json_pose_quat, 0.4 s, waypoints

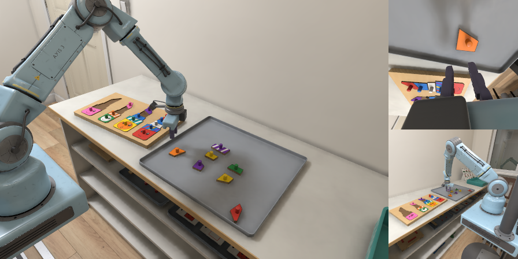R 576 -56 82, 0 0 -100, -88 -48 0, 26. Base. Camera -6 -645 637, 64 54 -55, 66 -75 4
{"arm": {"position": [0.576, -0.056, 0.082], "rotation": [0.000, 0.859, -0.512, 0.001], "gripper": 0.026}, "base": [0.000, 0.000, 0.000]}

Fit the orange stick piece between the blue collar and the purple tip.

{"arm": {"position": [0.563, -0.092, 0.059], "rotation": [0.003, 0.765, -0.644, 0.001]}}
